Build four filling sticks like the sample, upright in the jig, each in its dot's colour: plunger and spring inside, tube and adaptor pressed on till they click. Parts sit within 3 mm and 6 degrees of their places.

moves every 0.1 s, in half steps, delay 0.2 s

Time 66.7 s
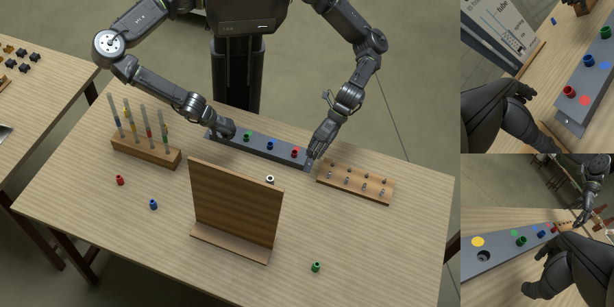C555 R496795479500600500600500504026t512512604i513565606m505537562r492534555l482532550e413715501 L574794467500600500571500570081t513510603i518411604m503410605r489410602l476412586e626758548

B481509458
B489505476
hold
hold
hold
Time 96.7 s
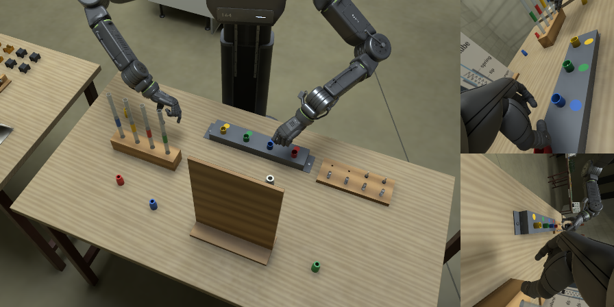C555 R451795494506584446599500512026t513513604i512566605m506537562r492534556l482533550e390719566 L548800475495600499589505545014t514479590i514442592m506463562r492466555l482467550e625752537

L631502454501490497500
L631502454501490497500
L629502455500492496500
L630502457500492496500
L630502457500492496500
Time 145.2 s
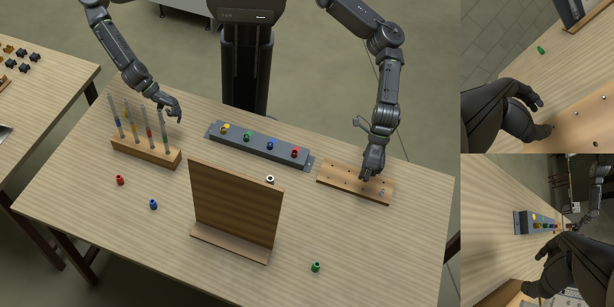C555 R451795494506584446599500512026t513513604i512566605m506537562r492534556l482533550e390719566 L610797441500600501527499596029t513481604i520440605m505440605r492466555l482467550e631741534

L547546477499486498500
L522536490
L508520498
hold
L499500503
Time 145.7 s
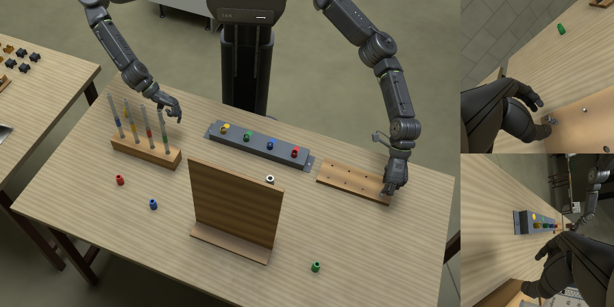C555 R451795494506584446599500512026t513513604i512566605m506537562r492534556l482533550e390719566 L628803432499600501515500599029t513481604i520440605m505440605r492466555l482467550e624744526

hold
hold
hold
hold
L497498502
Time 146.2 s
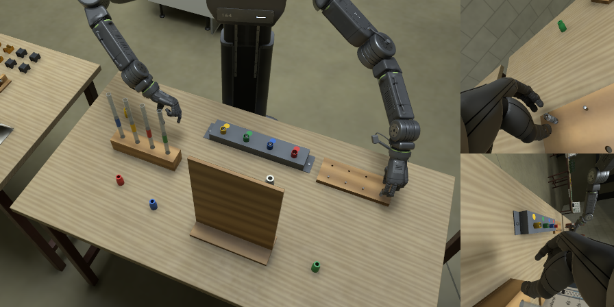C555 R451795494506584446599500512026t513513604i512566605m506537562r492534556l482533550e390719566 L629805432500600500514500599029t513481604i520440605m505440605r492466555l482467550e623745526

hold
hold
hold
L498506501t500497500i500502500m500502500
L498514501t500495500i500504500m500504500
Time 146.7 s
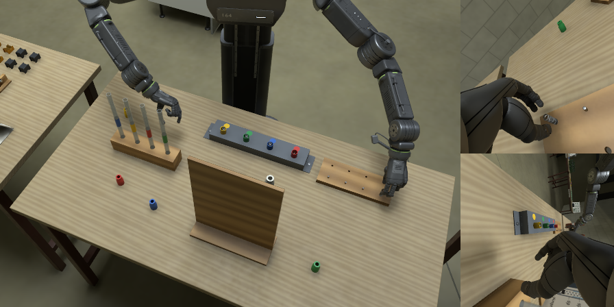C555 R451795494506584446599500512026t513513604i512566605m506537562r492534556l482533550e390719566 L628805432500600500514500599029t513481604i520440605m505440605r492466555l482467550e623745526

L498522501
L499522503t500496500i500504500m500504500
Lt500496500i500504500m500504500
Li500504500m500504500
Lt500496500i500504500m500504500
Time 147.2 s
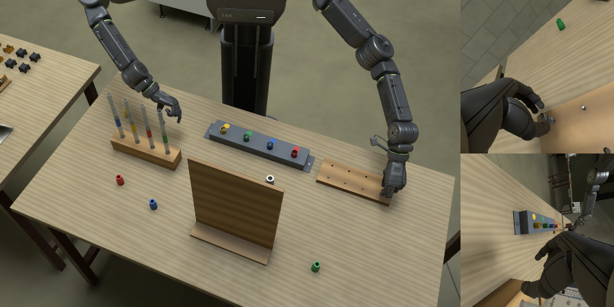C555 R451795494506584446599500512026t513513604i512566605m506537562r492534556l482533550e390719566 L628808431500600500514500599020t513477604i520444605m505444605r492466555l482467550e622746525

Lt500496500i500504500m500504500
Lt500496500i500504500m500504500
Lt500496500i500504500m500504500
L501500502t500496500i500505500m500504500
L499496503i500505500m500504500
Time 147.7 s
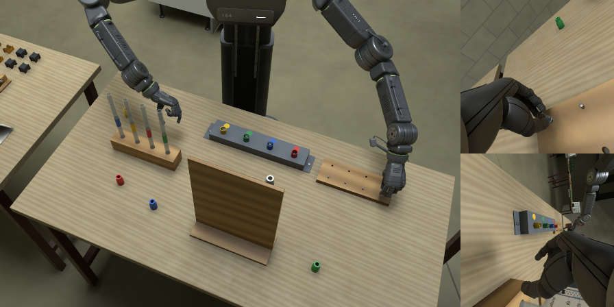C555 R451795494506584446599500512026t513513604i512566605m506537562r492534556l482533550e390719566 L628809432500600500514500599008t513471604i520450605m505450605r492466555l482467550e621746525

L499478503500504500500t500498500i500501500m501500500e509486499
L494458506500508500500t500494498i499502499m500501499r500500499l500500499
L474438515500520500500t500493497r500500497l500500498
L450430529500532500500t501492497i499504498m500504498l501500498
L419440547500542500500t501493498l501500498
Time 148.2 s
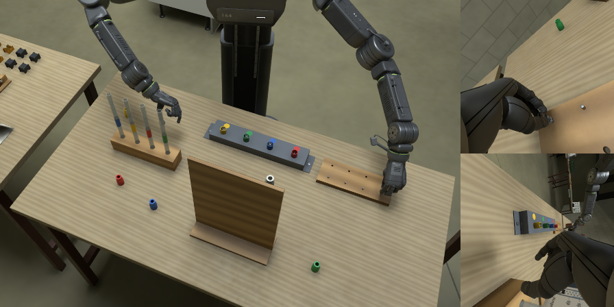C555 R451795494506584446599500512026t513513604i512566605m506537562r492534556l482533550e390719566 L628807432500600500515500599005t513470605i520453606m505452605r492466555l482467550e623745526

L395458561500548500500r500500498l501500498
L376474570501548502500r500500498
L371482573501548502500l500500498
L369484574501548502500
L369484574501550502500r499499499l500499499
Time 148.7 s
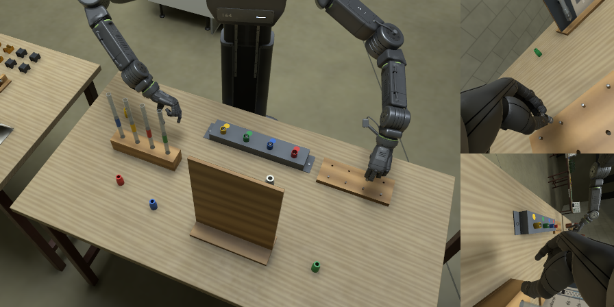C555 R451795494506584446599500512026t513513604i512566605m506537562r492534556l482533550e390719566 L612796440501600500541500591003t513469604i520453605m506453605r492466552l483467547e631741534

L369484574502550503500
L368486575502548503500e499500498
L368486575501548502500e493506492
L369486574501548502500
L376496570501550502500
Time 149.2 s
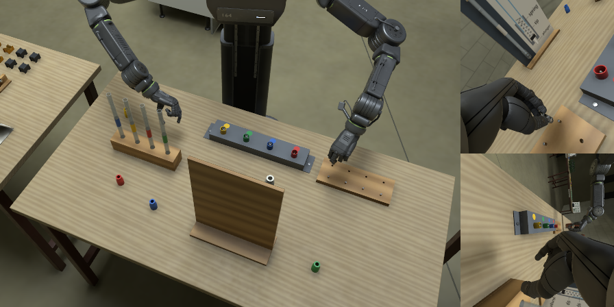C555 R451795494506584446599500512026t513513604i512566605m506537562r492534556l482533550e390719566 L586793454501600500569500572003t513469604i520453605m506453605r491465550l482466545e633740537

L388508563501548502500
L416528547501542502500
L448538530501534502500
L475532517
L489518509
